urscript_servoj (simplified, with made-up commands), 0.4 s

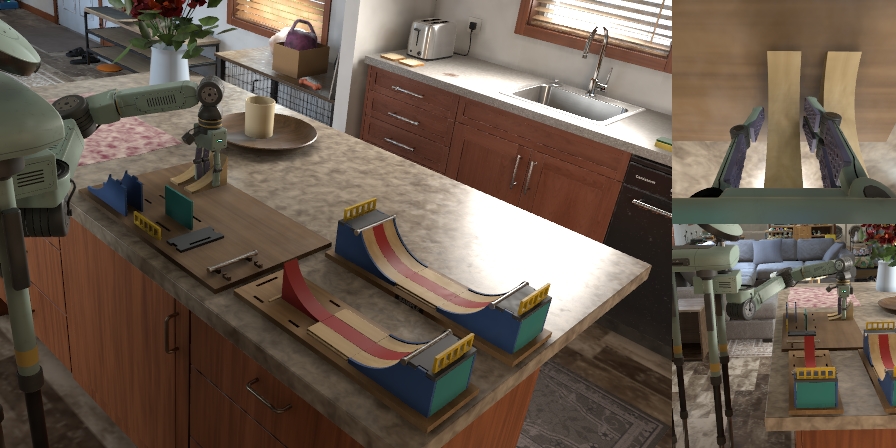R joints -56 104 75 95 74 103 137, 727 59 45, 0 0 -100, 0 100 0, 50. Torso joints 611. Base. Camera -341 -1360 837, 67 58 -46, 69 -71 10
servoj([-0.9816, 1.8216, 1.3046, 1.6582, 1.2956, 1.8045, 2.3977])
rq_move(148)
set_torso([0.611])
set_base([0.000, 0.000, 0.0000])

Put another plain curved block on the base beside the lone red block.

servoj([-0.9803, 1.8216, 1.3053, 1.6553, 1.2933, 1.8073, 2.3987])
rq_move(247)
set_base([0.000, 0.000, -0.0001])
